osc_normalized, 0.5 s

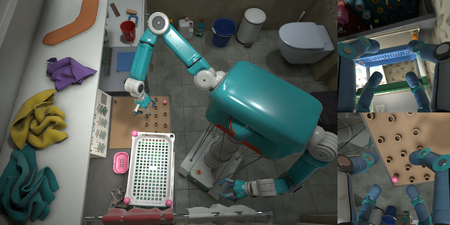R 248 -478 253, -6 20 -98, -47 -87 -15, 54, tips 0 -33 123, 34 0 123, 0 34 123, -33 0 123. L 354 79 199, 37 -53 -76, 46 82 -34, 50, tips 0 32 123, 32 0 123, 0 -32 123, -32 0 123. Base. Camera 601 -95 1316, -35 -24 -91, -59 81 1

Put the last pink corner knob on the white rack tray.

[-0.437, -0.089, -0.542, -0.001, -0.002, 0.392, 0.15, 0.000, 0.000, 0.000, 0.000, 0.000, 0.000, 0.000, 0.000, 0.000, 0.000, 0.000, 0.000, 0.000, 0.000, 0.000, 0.000, 0.000, 0.000, 0.20, 0.000, 0.000, 0.000, 0.000, 0.000, 0.000, 0.000, 0.000, 0.000, 0.000, 0.000, 0.000, 0.000, 0.000, 0.000]
